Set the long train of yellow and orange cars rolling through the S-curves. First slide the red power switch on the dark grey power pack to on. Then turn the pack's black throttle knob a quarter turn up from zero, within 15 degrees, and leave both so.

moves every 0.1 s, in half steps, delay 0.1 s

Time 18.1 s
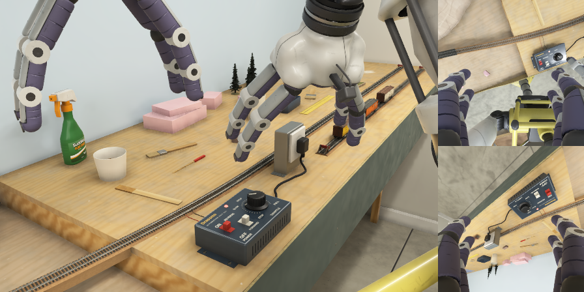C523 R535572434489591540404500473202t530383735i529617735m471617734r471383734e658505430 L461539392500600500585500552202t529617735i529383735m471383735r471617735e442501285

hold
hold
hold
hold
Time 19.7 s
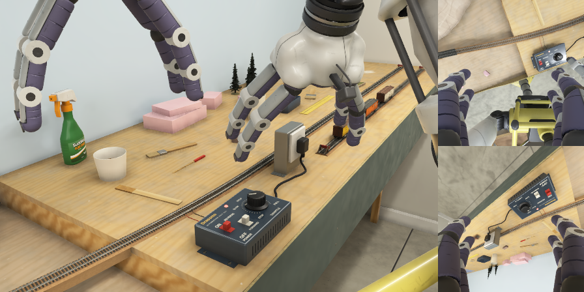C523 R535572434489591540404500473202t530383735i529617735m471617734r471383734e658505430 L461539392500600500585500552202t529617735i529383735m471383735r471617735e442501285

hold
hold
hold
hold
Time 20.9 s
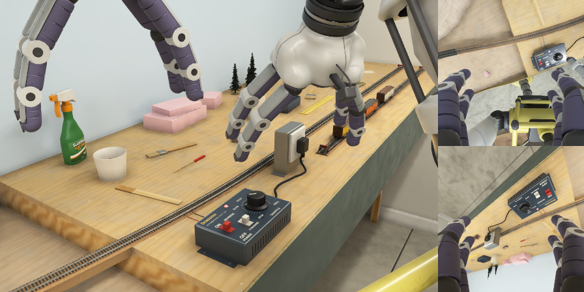C523 R535572434489591540404500473202t530383735i529617735m471617734r471383734e658505430 L461539392500600500585500552202t529617735i529383735m471383735r471617735e442501285

hold
hold
hold
hold
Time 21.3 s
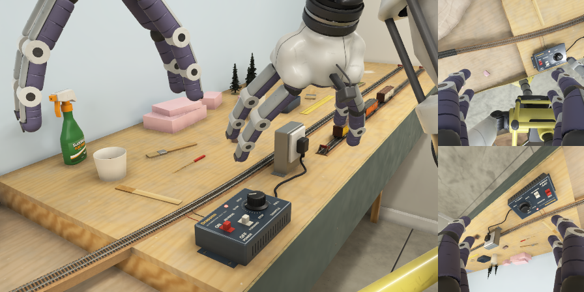C523 R535572434489591540404500473202t530383735i529617735m471617734r471383734e658505430 L461539392500600500585500552202t529617735i529383735m471383735r471617735e442501285

hold
hold
hold
hold
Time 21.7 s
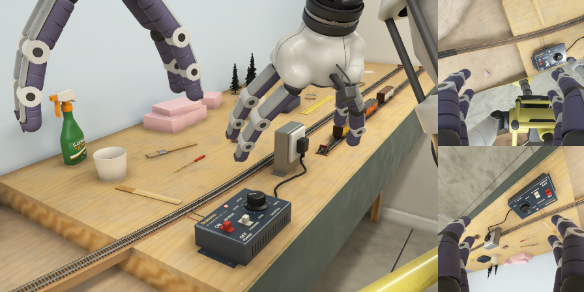C523 R535572434489591540404500473202t530383735i529617735m471617734r471383734e658505430 L461539392500600500585500552202t529617735i529383735m471383735r471617735e442501285

hold
hold
hold
hold
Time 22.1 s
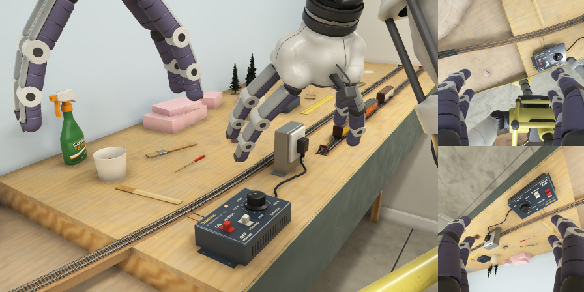C523 R535572434489591540404500473202t530383735i529617735m471617734r471383734e658505430 L461539392500600500585500552202t529617735i529383735m471383735r471617735e442501285

hold
hold
hold
hold
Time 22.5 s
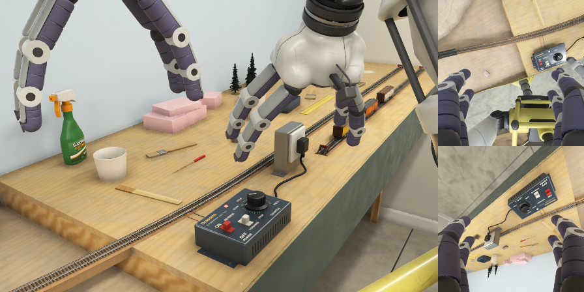C523 R535572434489591540404500473202t530383735i529617735m471617734r471383734e658505430 L461539392500600500585500552202t529617735i529383735m471383735r471617735e442501285

hold
hold
hold
hold
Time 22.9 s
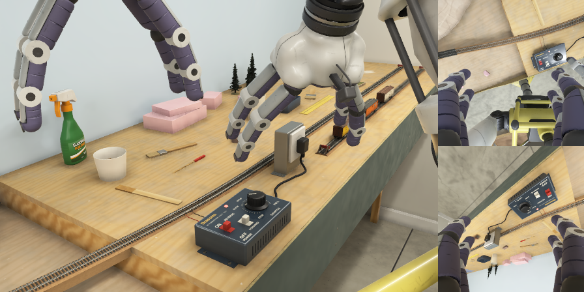C523 R535572434489591540404500473202t530383735i529617735m471617734r471383734e658505430 L461539392500600500585500552202t529617735i529383735m471383735r471617735e442501285

done
